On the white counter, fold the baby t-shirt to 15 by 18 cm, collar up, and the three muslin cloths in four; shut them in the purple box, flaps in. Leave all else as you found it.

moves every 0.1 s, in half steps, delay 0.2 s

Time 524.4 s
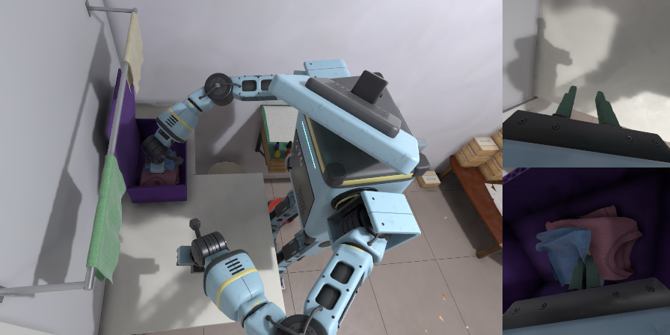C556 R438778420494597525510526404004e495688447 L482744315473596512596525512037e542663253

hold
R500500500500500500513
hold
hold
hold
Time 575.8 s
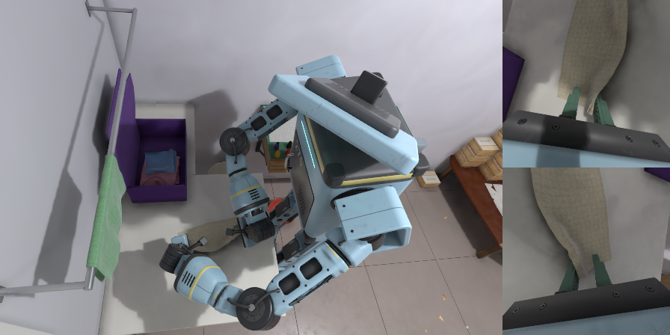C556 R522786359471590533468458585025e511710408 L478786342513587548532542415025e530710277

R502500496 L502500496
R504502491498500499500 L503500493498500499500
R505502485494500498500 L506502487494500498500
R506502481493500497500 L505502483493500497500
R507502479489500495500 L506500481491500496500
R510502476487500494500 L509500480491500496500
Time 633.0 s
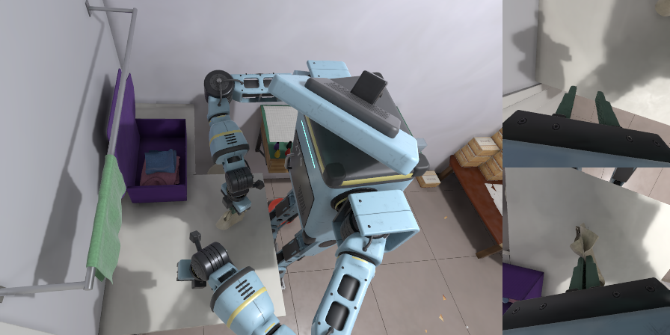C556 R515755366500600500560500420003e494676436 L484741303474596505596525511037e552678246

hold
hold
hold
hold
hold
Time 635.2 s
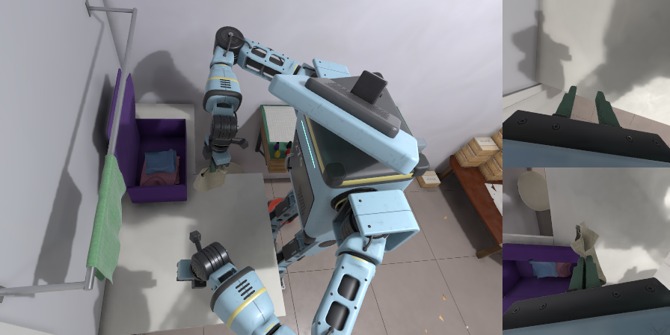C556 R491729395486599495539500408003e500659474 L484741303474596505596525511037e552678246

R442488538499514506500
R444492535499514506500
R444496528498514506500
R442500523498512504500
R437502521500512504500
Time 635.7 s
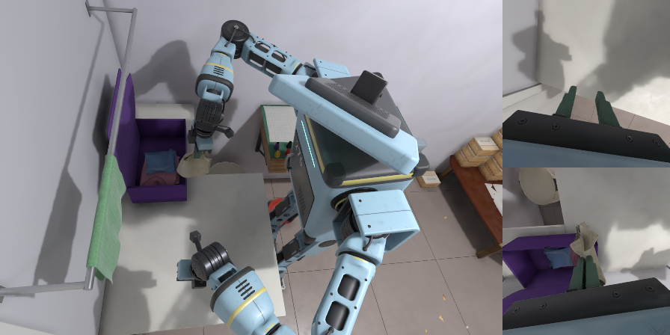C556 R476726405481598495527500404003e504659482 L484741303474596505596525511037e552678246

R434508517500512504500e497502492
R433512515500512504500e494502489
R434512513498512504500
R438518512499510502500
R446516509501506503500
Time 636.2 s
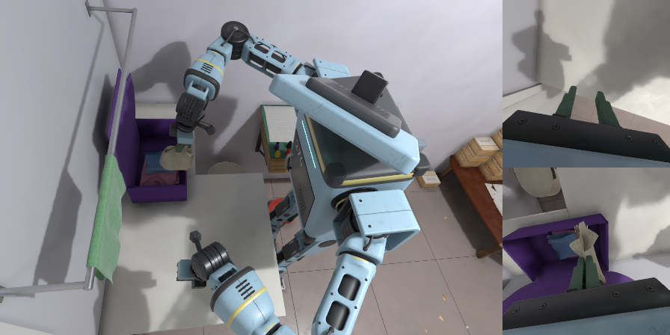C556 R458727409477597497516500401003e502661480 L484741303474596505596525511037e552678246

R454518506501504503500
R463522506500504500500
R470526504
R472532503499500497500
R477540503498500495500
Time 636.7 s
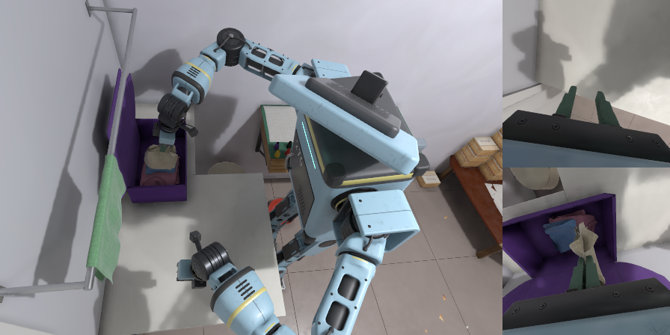C556 R445733412477597498511500401003e500665476 L484741303474596505596525511037e552678246

R480544502499500493500
R482548501499500493500
R487552501498498490500
R493552501498498490500
R497532501498500495500
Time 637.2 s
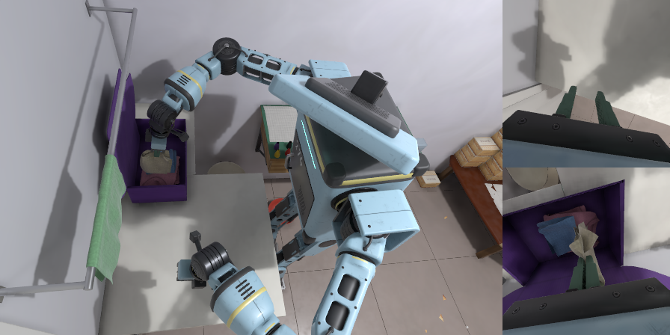C556 R440744412483598496512498401003e498673470 L484741303474596505596525511037e552678246

hold
R500498500
hold
hold
hold
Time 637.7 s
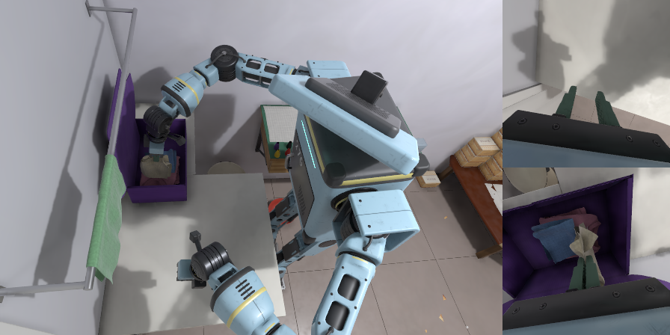C556 R439750412486599495512496401003e497676469 L484741303474596505596525511037e552678246

hold
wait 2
R498508504498504499500
R498516506499508497500
R497522507499510497500
R497520507496510498500
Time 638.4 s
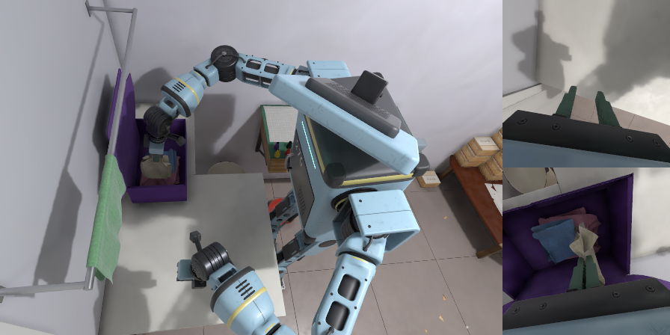C556 R439752413487599495509496401003e497677469 L484741303474596505596525511037e552678246

R498518510
R497516512496504498500
R499518513496502498500
R499518513496500498500
R499518513494500499500
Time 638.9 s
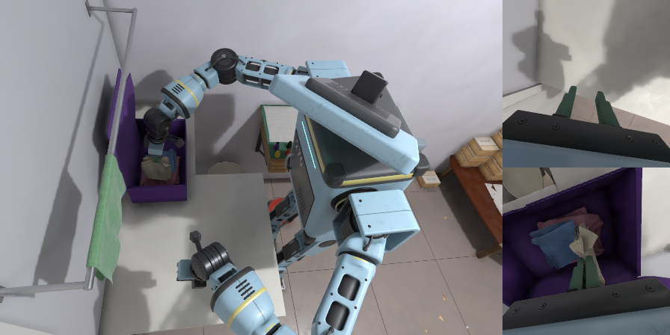C556 R438757415488599492504493400003e498680470 L484741303474596505596525511037e552678246

R499516513492500499500
R500516515492500499500
R499516517492500499500
R499516517492500499500
R499516517492498499500
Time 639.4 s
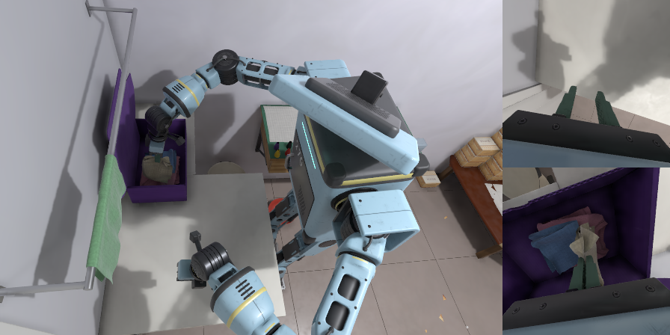C556 R438761419490598486504486401003e500683474 L484741303474596505596525511037e552678246

R499514517492498499500
R499516517492500499500
R498516519492500499500
R498514519492500499500
R499514517492500499500
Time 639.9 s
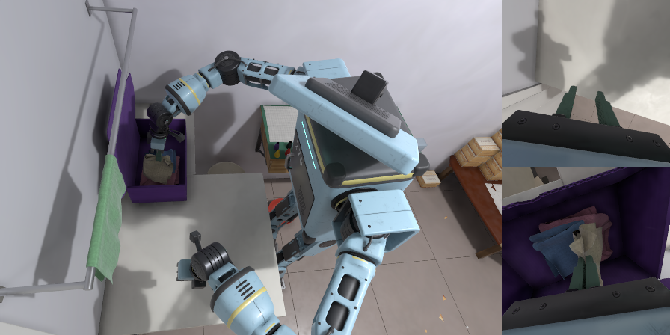C556 R437765424491597478505479402003e502687478 L484741303474596505596525511037e552678246

R501514518492500499500
R498512519492500499500
R498512519492500499500
R498512519494498499500
R500512520494498499500
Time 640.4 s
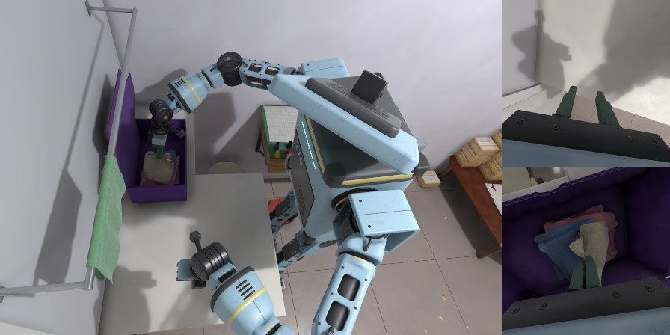C556 R437769429492595471505471404003e504690481 L484741303474596505596525511037e552678246

R501512518494500499500
R499512517494500499500
R499510517494500499500
R499510517494500499500
R498508519496500500500
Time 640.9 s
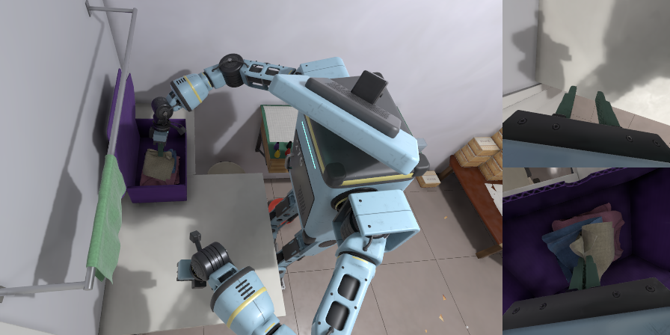C556 R437772433493594465505466406003e506693483 L484741303474596505596525511037e552678246

R499508517496500500500
R500504511
R500502504
hold
hold
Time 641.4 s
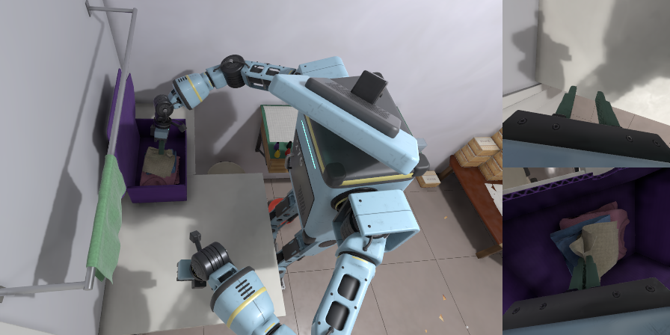C556 R437773437493592463506463407003e507695485 L484741303474596505596525511037e552678246

hold
R500500500500500500510
R500500500500500500508
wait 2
R500502500500500500510
hold
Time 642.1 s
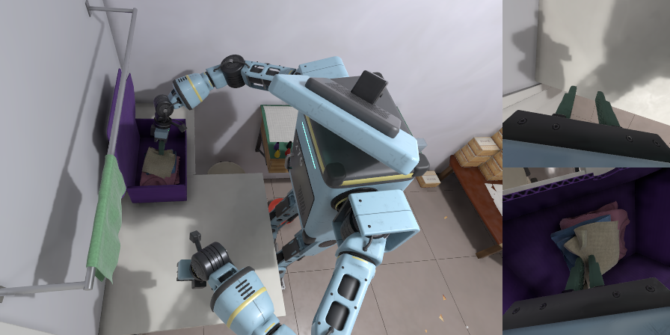C556 R437773437493593463506463407011e507695485 L484741303474596505596525511037e552678246

hold
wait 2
R499502502
R500502504502500501500
R501504509506500501500
R500502515509500499500
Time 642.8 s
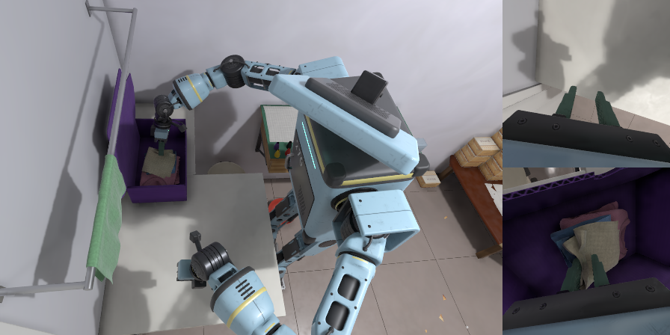C556 R437774437493593463506463407021e507695484 L484741303474596505596525511037e552678246

R501502518512500498500e494486498
R500502520513502499500
R499502522513502501500
R501502522513502501500
R501504522515500500500
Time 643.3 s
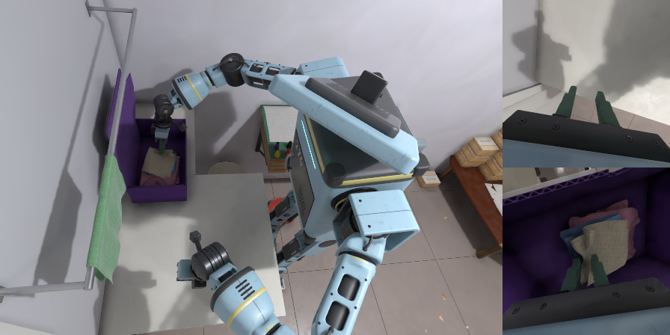C556 R437775441493596472505472404021e507692484 L484741303474596505596525511037e552678246

R500502520515500500500
R502500516513500501500
R503500514511502500500
R502498512508502501500
R501494507508500501500
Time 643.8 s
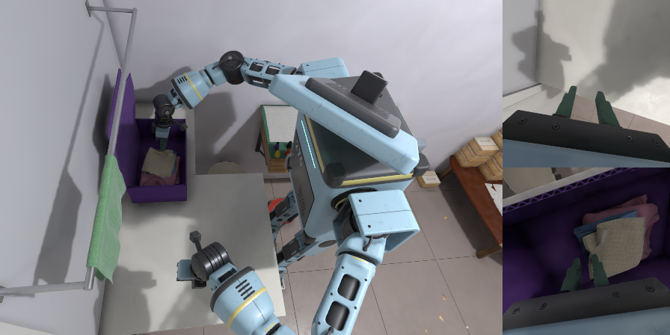C556 R437775447492598484504484401021e506690485 L484741303474596505596525511037e552678246

R501488507506500502500
R502482505506500502500
R502478505506502502500
R502474505506502502500
R503472503506500502500
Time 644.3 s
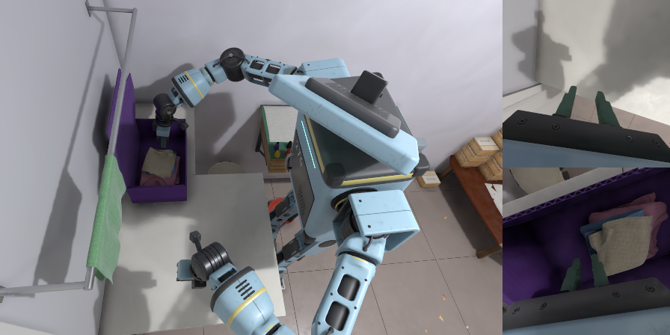C556 R438772449490599490504491401021e506687486 L484741303474596505596525511037e552678246

R504472502506500502503
R502470501505498504500
R502470501
R503468499503496503500
R505466498505494504500
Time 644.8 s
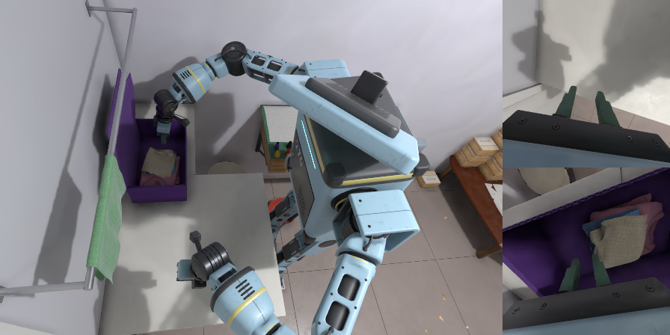C556 R438765450487599495504496400024e508682490 L484741303474596505596525511037e552678246

R505464498505492504500
R505464498505490504500
R503476499503492503500
hold
R500500500
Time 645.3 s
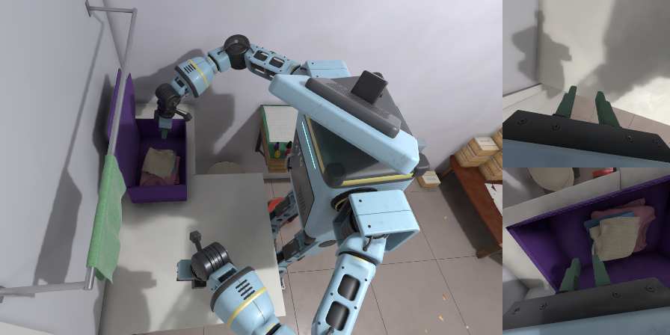C556 R440755449483599498511500401024e509678493 L484741303474596505596525511037e552678246

hold
R501500498500500500497
R505502485501506498500e493492491
R511506465502512496496
R513508455500516496500
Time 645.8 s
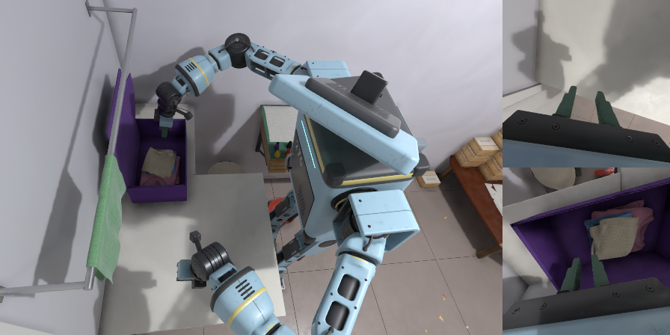C556 R440755448483599498510500400021e509677492 L484741303474596505596525511037e552678246

R513512455500516496496
R512514462500514496500
R511514464499514497497
R509514469499512497500
R510516472500508496500
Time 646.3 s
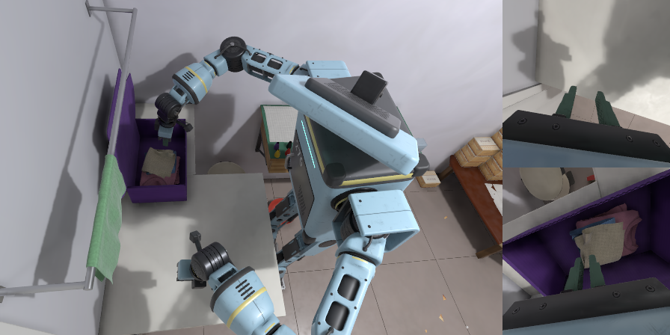C556 R443758437487599500496500400009e505678486 L484741303474596505596525511037e552678246

R508518477500506496500
R505518483
R505520489501502498500
R505526493501502498503
R505530493499500497503
